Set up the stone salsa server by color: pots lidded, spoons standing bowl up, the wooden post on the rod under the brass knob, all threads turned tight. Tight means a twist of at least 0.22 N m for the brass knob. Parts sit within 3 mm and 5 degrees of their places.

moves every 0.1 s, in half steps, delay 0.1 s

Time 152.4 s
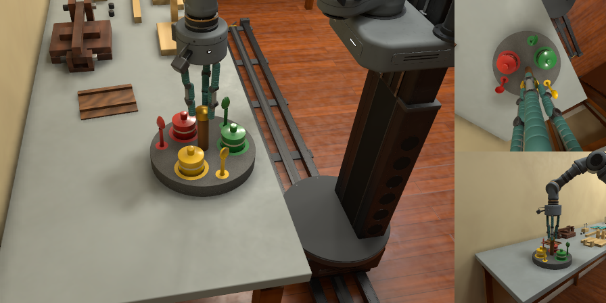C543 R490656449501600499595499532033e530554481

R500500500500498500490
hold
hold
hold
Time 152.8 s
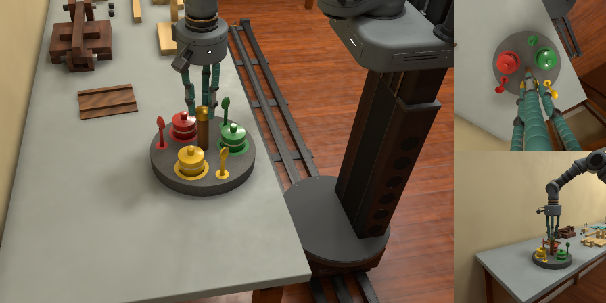C543 R490656449501600500595499532033e530554481

R500500500500500500500
R500500500500506500500
R500500500500510500500
R500500500500512500500
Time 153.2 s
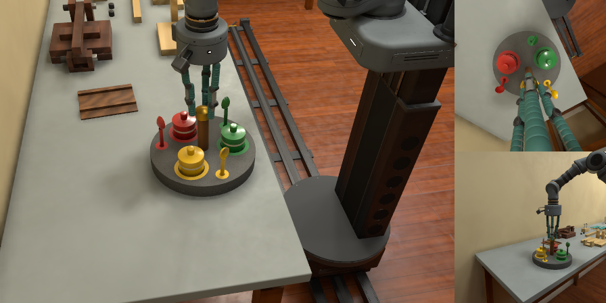C543 R490656449501600500595499531033e530554481

hold
hold
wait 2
R500502500
hold
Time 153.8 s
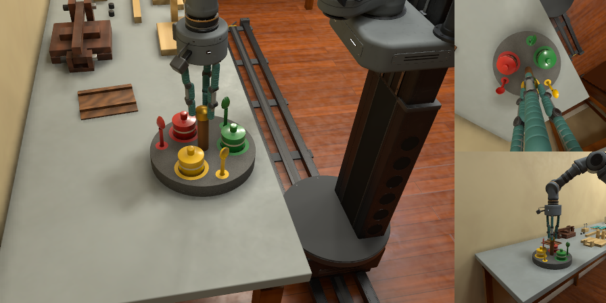C543 R490656449501600500596499529032e530554481

hold
R500502500500504500517
hold
R500502500500502500500
hold
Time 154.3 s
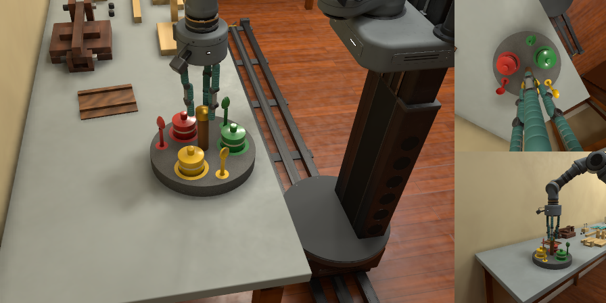C543 R490656449501600500596499528042e530554481

R500500500
hold
R501490502
R502468504
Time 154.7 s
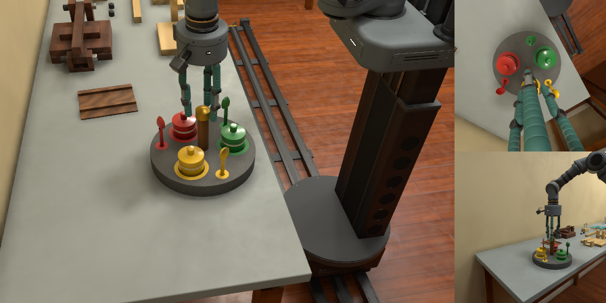C543 R490656449501600500596499527050e530554481

R513450514
R537442534
R556448547
R561460547
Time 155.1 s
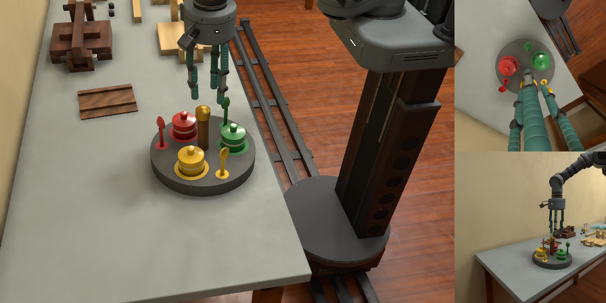C543 R495645454500600499596500527050e535548486

R552472538
R537482523
R522492514
R510498507
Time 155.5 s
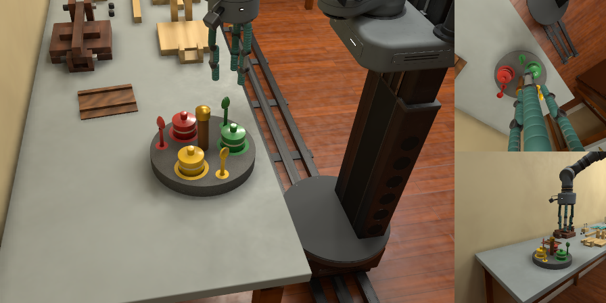C543 R504639461500600499596500527050e546541494

hold
hold
hold
hold
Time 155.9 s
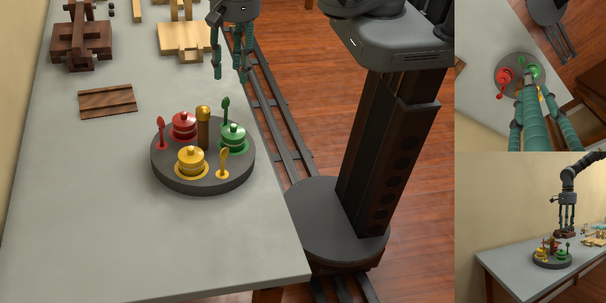C543 R505639461501600500596499527050e547540495

hold
hold
hold
hold
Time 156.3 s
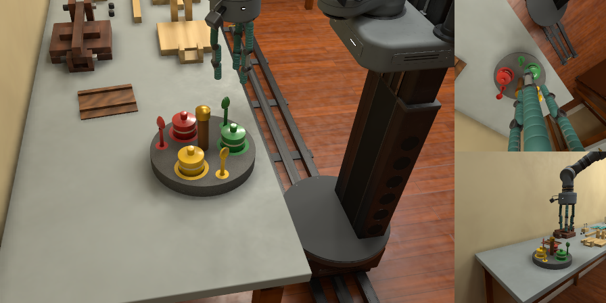C543 R505639461501600500596499527050e546540494

hold
hold
hold
hold
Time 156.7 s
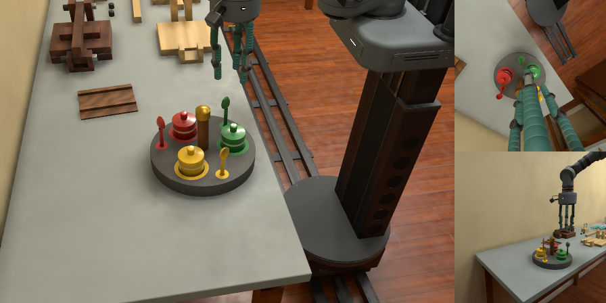C543 R505639461501600500596499527050e546540494

done
